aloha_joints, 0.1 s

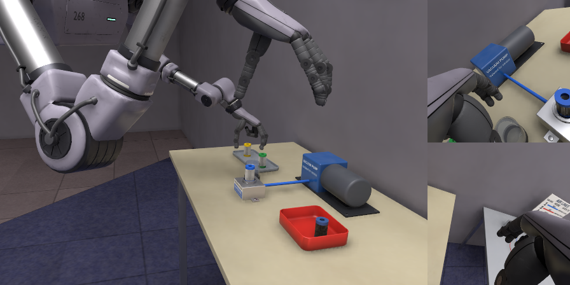R joints 32 14 122 -164 115 -172, 505 -196 1279, 0 0 -100, 100 0 0, 96, tips 15 -12 123, 26 105 124, 5 106 125, -16 106 122, -40 102 103. L joints -34 53 108 27 -34 43, 354 480 990, 1 -14 -99, -98 -21 2, 74, tips 15 -2 124, 25 -91 125, 5 -91 125, -11 -40 66, -27 -37 60. Torso joints 666. Base. Camera 548 -719 1354, -25 93 -28, 96 27 1
[-0.597, 0.928, 1.890, 0.470, -0.587, 0.751, 0.77, 0.015, -0.002, 0.124, 0.025, -0.091, 0.125, 0.005, -0.091, 0.125, -0.011, -0.040, 0.066, -0.027, -0.037, 0.060, 0.551, 0.250, 2.127, -2.860, 2.013, -2.994, 1.00, 0.015, -0.012, 0.123, 0.026, 0.105, 0.124, 0.005, 0.106, 0.125, -0.016, 0.106, 0.122, -0.040, 0.102, 0.103, 0.666, 0.000, 0.000, 0.000]

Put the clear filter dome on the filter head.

[-0.490, 0.742, 1.861, 0.186, -0.824, 0.935, 0.77, 0.015, -0.002, 0.124, 0.025, -0.092, 0.125, 0.005, -0.091, 0.125, -0.012, -0.041, 0.065, -0.027, -0.038, 0.059, 0.552, 0.251, 2.127, -2.859, 2.013, -2.993, 1.00, 0.015, -0.012, 0.123, 0.026, 0.105, 0.124, 0.005, 0.106, 0.125, -0.016, 0.106, 0.122, -0.040, 0.102, 0.103, 0.666, 0.000, 0.000, 0.000]
